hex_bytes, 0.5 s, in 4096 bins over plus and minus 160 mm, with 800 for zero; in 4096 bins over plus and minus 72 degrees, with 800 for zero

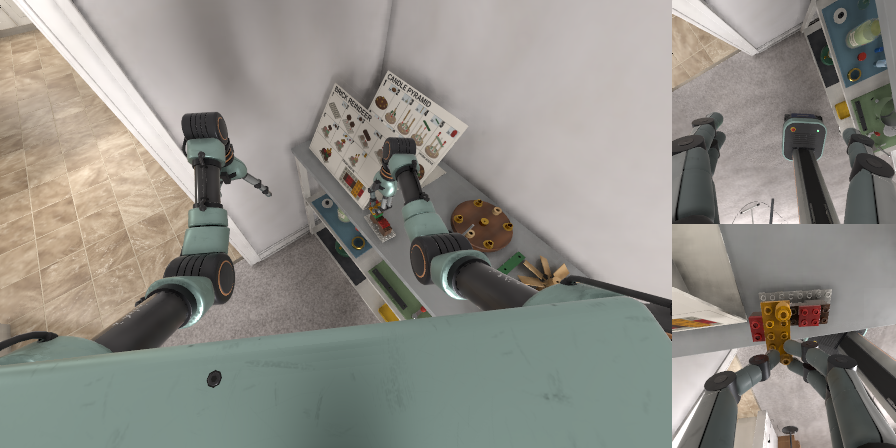R 139 696 466, -13 99 -10, 49 -3 -87, 4, tips 0 -12 145, 12 8 146, -12 10 147. L -280 585 433, 0 100 0, 99 0 10, 126, tips 0 75 145, 12 -74 147, -12 -74 147. Base. Camera 817, 0 87 49, 100 0 0

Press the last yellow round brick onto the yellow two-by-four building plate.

7FB7F782C800800800FFF8008017F38008008008007EB7EE800800800800800800000800800800800800800800800800800800800
